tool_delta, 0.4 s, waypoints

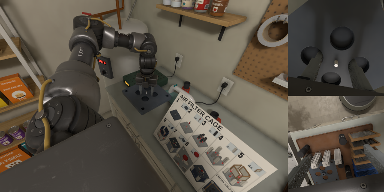R 464 346 -229, 0 100 0, -59 0 81, 110. L 14 522 577, 0 100 0, 99 0 -17, 52. Base. Head 54 43. Camera 1584, 0 69 73, 100 0 0

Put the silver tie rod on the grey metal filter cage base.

R501499500500500500500 L497500594500500500488 B500500500 E499500
